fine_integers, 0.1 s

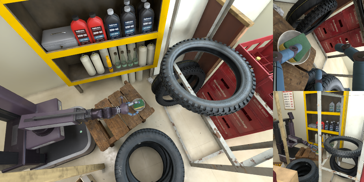R 761 -91 548, 90 6 -43, 27 -85 45, 86, tips 0 -51 147, 44 25 147, -44 26 147. Camera 650 -465 1553, 14 44 -89, 94 -34 -2
76073,-9085,54757,23617,7200,15228,8585,0,-5126,14687,4393,2524,14688,-4398,2553,14661

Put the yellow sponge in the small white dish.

72386,-12975,55961,23113,7057,15829,8631,0,-5189,14673,4436,2503,14682,-4421,2552,14676
